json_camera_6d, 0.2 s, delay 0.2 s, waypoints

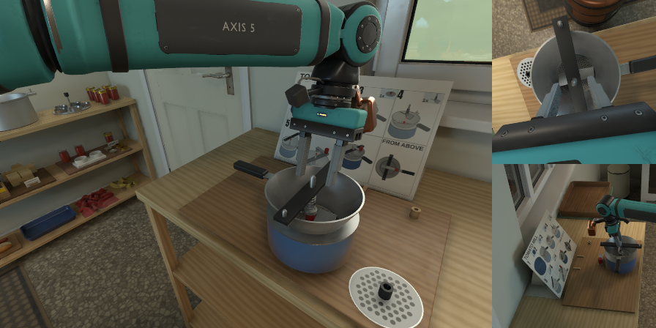R 125 18 451, -11 95 30, -76 -28 58, 48. Camera 424, -7 -87 -49
{"arm": {"position": [0.125, 0.018, 0.451], "rotation": [-0.637, 0.169, -0.752, -0.763, -0.276, 0.584], "gripper": 0.048}}

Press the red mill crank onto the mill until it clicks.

{"arm": {"position": [0.150, -0.044, 0.429], "rotation": [-0.803, 0.080, -0.590, -0.574, -0.368, 0.731], "gripper": 0.036}}
